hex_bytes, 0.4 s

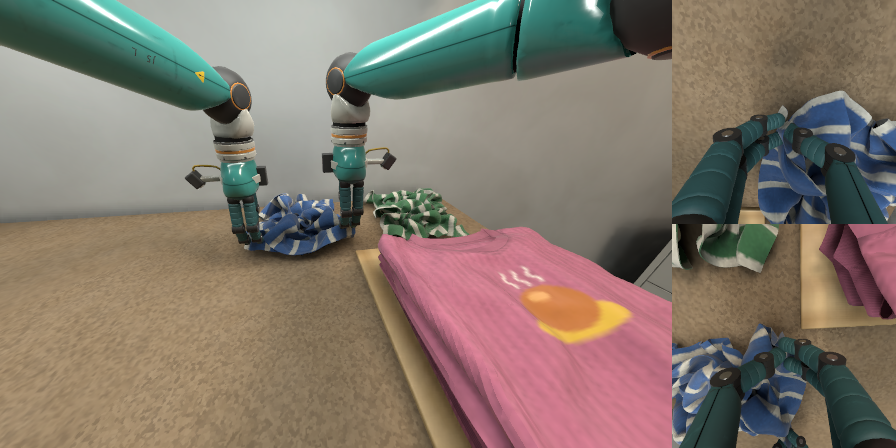R 23 209 398, 1 100 1, 15 1 -99, 0, tips 0 -7 144, 12 2 147, -12 7 144. L -161 228 372, 0 100 1, -15 -1 99, 0, tips 0 7 145, 12 -7 146, -12 -6 146. Base. Head -9 29. Camera 1073, 0 48 88, 100 0 0

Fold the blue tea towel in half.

7D186071E800800800FFF8008008008008008008008008008A87506AD800800800FFF800800800800800800800800800800800800800800
